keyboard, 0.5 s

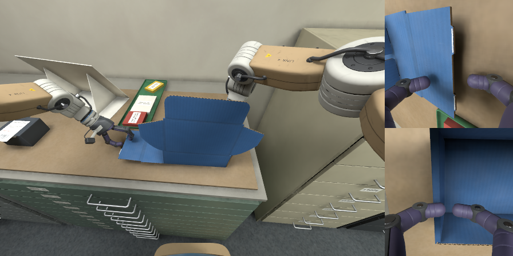R 124 455 395, -8 100 1, -100 -8 4, 8, tips 0 -13 130, 0 12 131. L -271 502 399, 57 82 -2, -82 57 2, 45, tips 0 31 130, 0 -31 131. Base. Head 0 46. Camera 552, 0 72 69, 100 0 0

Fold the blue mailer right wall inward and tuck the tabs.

R> a2 s1 z9 thumb 0 0 -1 L> d38 f1 s1 i1 q1 l4
